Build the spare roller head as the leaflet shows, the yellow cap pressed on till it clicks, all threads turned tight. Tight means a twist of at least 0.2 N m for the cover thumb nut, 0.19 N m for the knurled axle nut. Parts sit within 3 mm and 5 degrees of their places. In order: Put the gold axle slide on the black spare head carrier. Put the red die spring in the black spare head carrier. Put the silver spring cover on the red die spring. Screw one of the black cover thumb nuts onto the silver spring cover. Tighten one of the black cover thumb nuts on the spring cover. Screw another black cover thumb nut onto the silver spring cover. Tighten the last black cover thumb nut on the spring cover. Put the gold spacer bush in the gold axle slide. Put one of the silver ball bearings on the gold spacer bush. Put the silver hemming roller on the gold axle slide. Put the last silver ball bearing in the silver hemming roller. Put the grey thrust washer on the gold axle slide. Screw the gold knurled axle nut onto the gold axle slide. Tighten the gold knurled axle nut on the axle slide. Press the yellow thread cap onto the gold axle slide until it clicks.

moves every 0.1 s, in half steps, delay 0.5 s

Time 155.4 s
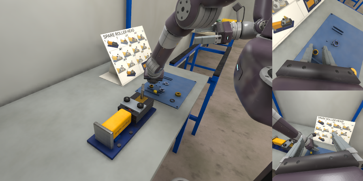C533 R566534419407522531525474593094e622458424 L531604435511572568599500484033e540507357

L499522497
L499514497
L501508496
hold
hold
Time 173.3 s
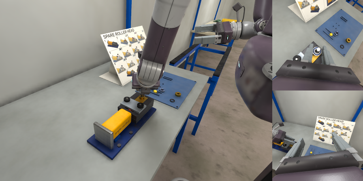C533 R566534419407522531525474593094e622458424 L514586385499572570600499502031e530479329

L501510498
L501508498
L501508498
L501506496
L501498498
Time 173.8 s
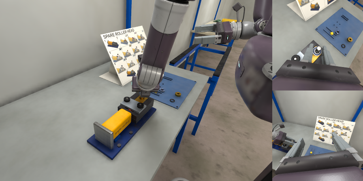C533 R566534419407522531525474593094e622458424 L514590385499572570600499502031e529483330

L501498498
hold
hold
hold
hold
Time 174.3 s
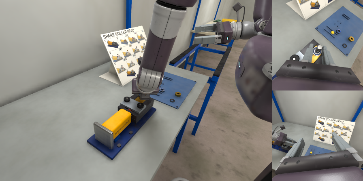C533 R566534419407522531525474593094e622458424 L514592385499572570600500502031e529484330

L501498498500500500536
hold
hold
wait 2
L501488496
Re501500498 L499474496500498500500e497474501
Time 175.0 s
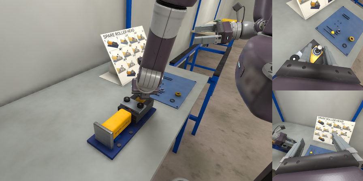C533 R566534419407522531525474593094e622458424 L514592385499572569600499502055e529484330

L496462492500496500500
L492454487500494500500
L481454470500488500500
L465454451500484500500
L447464430500480500500
L433476410500476500500
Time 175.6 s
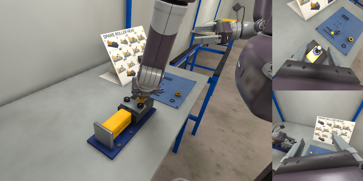C533 R566534419407522531525474593094e622458424 L513589384499572569600499503067e529481330

L425488401500470500500
L424498398500468500500
L424506398500466500500
L425512396497462501500
L425516396497462501500
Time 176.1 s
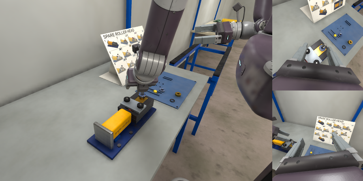C533 R566534419407522531525474593094e622458424 L506577374490572569599500515067e528470322

L425520396499462502500
L425522396500460500500
L424524398498460499500
L424526398497460501500
L427528397497460501500
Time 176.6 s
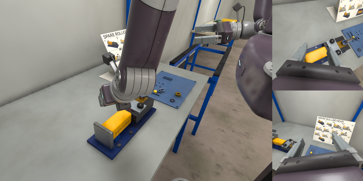C533 R566534419407522531525474593094e622458424 L485577347470572563590499544067e521469305

L429530398497462501500
L427530397497462501500
L428530399497464501500
L430532400497466501500
L430536400498468499500
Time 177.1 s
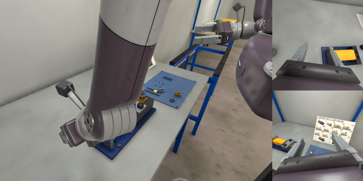C533 R566534419407522531525474593094e622458424 L464584320450572548568499573067e515477292

L431538403498472499500
L443532418497478501500
L462524441497484501500
L480516467497490501500
L494508487
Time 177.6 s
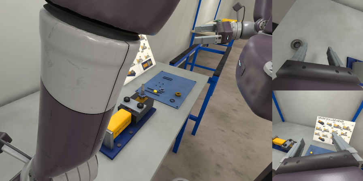C533 R566534419407522531525474593094e622458423 L443593293437572529541499591067e509488282

L501504496
L501502498
hold
L502500501
hold
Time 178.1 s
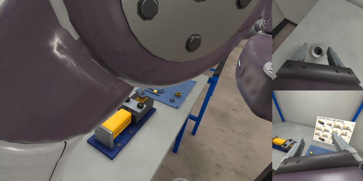C533 R566534419407522531525474593094e622458423 L429601274433572518525500597067e503500275

hold
hold
hold
hold
L504498501
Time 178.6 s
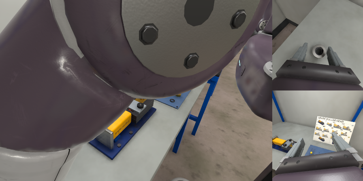C533 R566534419407522531525474593094e622458424 L429602274433572516524500597067e503502275

hold
L504498501
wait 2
L501500504
L500504511
L502516513
L500528511
L501532504
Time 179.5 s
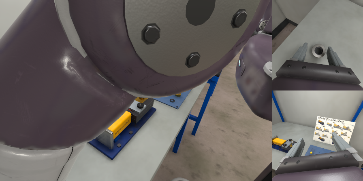C533 R566534419407522531525474593094e622458424 L430602274433572516524500597067e504502275

L502530501
L502520501
L502508501
L503500499
hold
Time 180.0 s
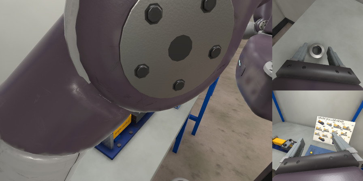C533 R566534419407522531525474593094e622458423 L429608277433572517524500597067e503506276

L502498501
hold
hold
L503498499502500501478
hold
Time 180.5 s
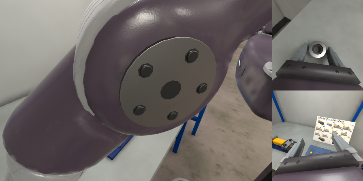C533 R566534419407522531525474593094e622458424 L430612277433572517524500597067e503511277

L502498501
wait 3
L502496501
L502488501
L505478504500502500500
L518470521499506502500
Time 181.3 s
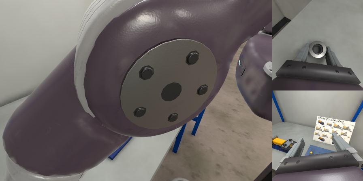C533 R566534419407522531525474593094e622458424 L429612277433572517524500597055e503511276

L536464543499512502500
L554456568500520500500
L570452589500526500500
L575454597502530501500
L576456600502536501500
L578458603502538501500
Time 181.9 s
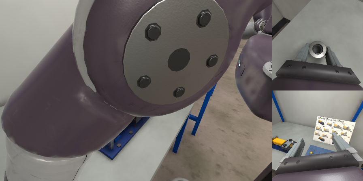C533 R566534419408522531525474593094e622458423 L433607281433572520528500596055e505504278

L578460603502540501500
L580460603502542501500
L580460603502544501500
L580462601500544500500
L582462602501544498500
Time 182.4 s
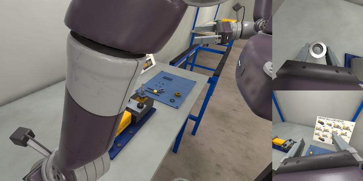C533 R566534419407522531525474593094e622458424 L451596304441572535552501586055e511491286

L580462603503544499500
L580464603502542501500
L582464602502540501500
L582466602503540499500
L580468601503538499500
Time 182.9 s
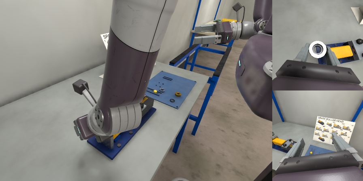C533 R566534419407522531525474593094e622458424 L473586332459573555580501559055e517479297

L581468600503534499500
L581472600503530499500
L577482594502528501500
L552490563504518501500
L528500529503510499500
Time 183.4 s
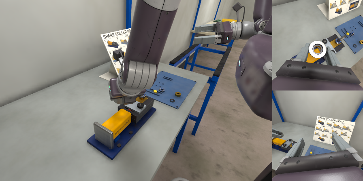C533 R566534419408522531525474593094e622458424 L495577360482573566597500525055e524470311

L512504509
L502502501
L501502498
hold
L503498499502500501500
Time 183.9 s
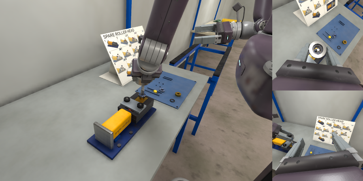C533 R566534419407522531525474593094e622458423 L513573383498572569600501503055e532466325

L501498498
hold
hold
hold
hold
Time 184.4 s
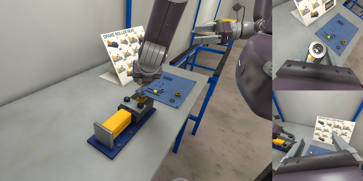C533 R566534419407522531525474593094e622458423 L514574384499572569600500502055e532468326

L501496496
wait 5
L501498498
L501500498
L501504498
L501506498
L501508496
L501508496
L501506498
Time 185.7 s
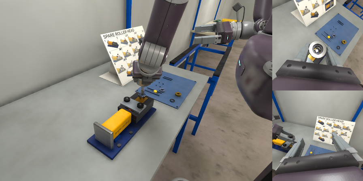C533 R566534419407522531525474593094e622458424 L513575384499572569600500502055e532468326

L501508498
L501508496
L501506496
L501508496
L501508496
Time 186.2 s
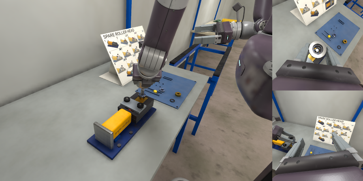C533 R566534419407522531525474593094e622458423 L513577384499572570600500502055e531471327

L501508496
L501508498
L501508498
L501506496
L501506496
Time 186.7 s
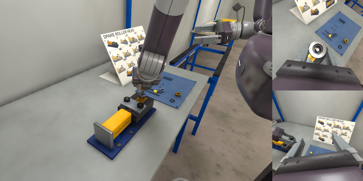C533 R566534419407522531525474593094e622458423 L513581384499572570600500502055e530474327

L501508496
L501508496
L501508498
L501508498
L501506498
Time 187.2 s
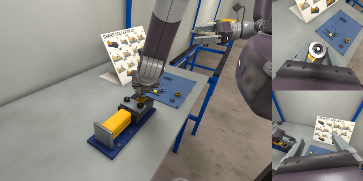C533 R566534419407522531525474593094e622458423 L513584384499572569600500502055e530476328

L501506496
L501508496
L501508498
L501506498
L501506496
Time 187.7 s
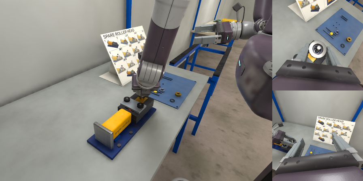C533 R566534419407522531525474593094e622458423 L513587384499572570600500502055e529480329

L501506496
hold
hold
hold
L501498498
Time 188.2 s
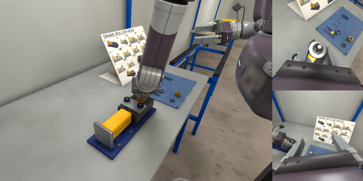C533 R566534419407522531525474593094e622458423 L513590384499572569600500502055e529482329

hold
hold
L501496498502500501500
L501496498500500500500
hold
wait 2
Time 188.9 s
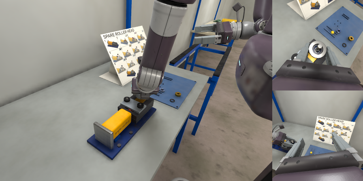C533 R566534419407522531525474593094e622458424 L513591384499572570600500502055e528483329

L501498498502500501510
L501498498502500501509
L501498496
L501488496
L503474499
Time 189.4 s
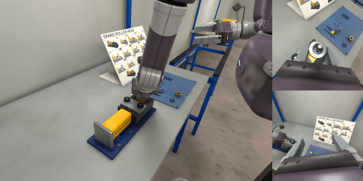C533 R566534419407522531525474593094e622458423 L513591384499572569600500502055e528483329

L505464504500502500500
L511460510500504500500
L521464525500506500500
L532472541500508500500
L546488561500510500500
